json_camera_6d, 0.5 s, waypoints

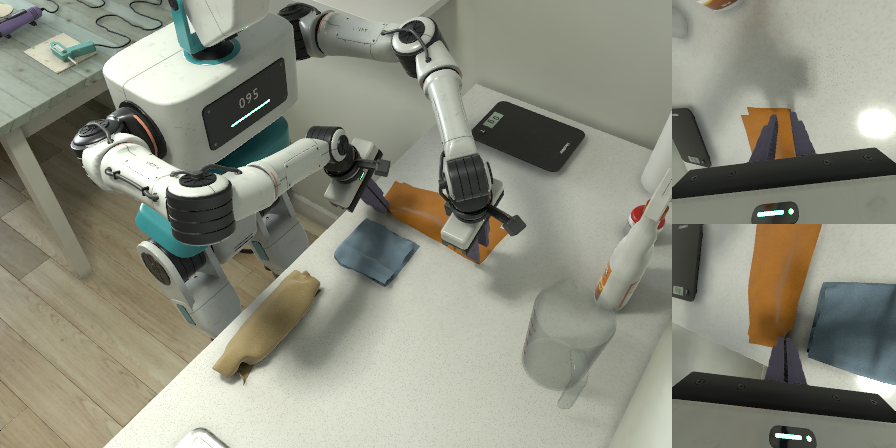R 93 -39 1264, 42 38 82, -46 87 -16, 2. L 264 44 1147, 26 44 86, -55 80 -24, 23. Base. Camera 1837, -3 -68 -74
{"right": {"position": [0.093, -0.039, 1.264], "rotation": [0.781, 0.310, -0.542, -0.460, 0.873, -0.164], "gripper": 0.002}, "left": {"position": [0.264, 0.044, 1.147], "rotation": [0.796, 0.411, -0.445, -0.549, 0.800, -0.242], "gripper": 0.023}, "base": [0.000, 0.000, 0.000]}

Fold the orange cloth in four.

{"right": {"position": [0.093, -0.038, 1.264], "rotation": [0.781, 0.312, -0.540, -0.462, 0.871, -0.165], "gripper": 0.000}, "left": {"position": [0.297, 0.008, 1.165], "rotation": [0.802, 0.467, -0.372, -0.593, 0.700, -0.398], "gripper": 0.000}, "base": [0.000, 0.000, 0.000]}
